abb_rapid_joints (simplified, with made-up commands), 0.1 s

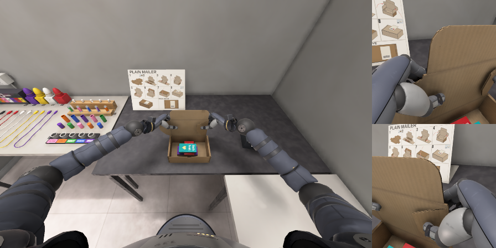R joints 28 37 -36 97 68 -39 30, 578 -88 163, 0 75 -67, 98 12 14, 9, tips 16 32 123, 21 55 124, 4 57 124, -12 55 122, -27 57 109. L joints 42 42 -60 97 63 -24 47, 577 58 154, 1 -74 -67, -98 13 -16, 0, tips 19 -40 124, 21 -55 125, 6 -52 125, -12 -48 122, -28 -49 110. Torso joints 813. Base. Head 0 48. Camera 128 1 673, 67 0 -74, 0 -100 0
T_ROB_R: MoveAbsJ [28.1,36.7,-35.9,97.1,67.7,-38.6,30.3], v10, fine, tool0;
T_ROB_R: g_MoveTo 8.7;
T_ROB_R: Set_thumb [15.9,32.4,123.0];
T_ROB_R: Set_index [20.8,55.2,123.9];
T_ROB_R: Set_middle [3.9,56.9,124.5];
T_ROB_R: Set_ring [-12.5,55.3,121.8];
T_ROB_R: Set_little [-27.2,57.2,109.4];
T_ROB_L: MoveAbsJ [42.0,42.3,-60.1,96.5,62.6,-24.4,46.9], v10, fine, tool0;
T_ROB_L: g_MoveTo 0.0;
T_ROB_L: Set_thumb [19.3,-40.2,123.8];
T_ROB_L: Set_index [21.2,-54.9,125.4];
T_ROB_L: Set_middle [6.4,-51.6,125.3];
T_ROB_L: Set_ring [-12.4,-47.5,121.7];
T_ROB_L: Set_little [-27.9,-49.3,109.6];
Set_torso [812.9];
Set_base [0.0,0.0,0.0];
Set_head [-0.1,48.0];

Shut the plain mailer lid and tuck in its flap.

T_ROB_R: MoveAbsJ [28.2,36.7,-35.9,96.9,67.9,-38.7,30.2], v10, fine, tool0;
T_ROB_R: g_MoveTo 0.0;
T_ROB_R: Set_thumb [16.4,42.8,119.9];
T_ROB_R: Set_index [20.8,48.7,121.9];
T_ROB_R: Set_middle [3.9,52.9,123.4];
T_ROB_R: Set_ring [-12.5,51.7,121.8];
T_ROB_R: Set_little [-27.2,53.7,109.4];
T_ROB_L: MoveAbsJ [41.6,42.0,-60.0,96.5,61.9,-24.7,47.5], v50, fine, tool0;
T_ROB_L: g_MoveTo 1.6;
T_ROB_L: Set_thumb [18.3,-37.8,123.8];
T_ROB_L: Set_index [21.2,-57.4,125.5];
T_ROB_L: Set_middle [7.4,-54.0,125.4];
T_ROB_L: Set_ring [-12.4,-51.1,121.6];
T_ROB_L: Set_little [-27.8,-52.9,109.6];
Set_base [-0.1,0.0,0.0];
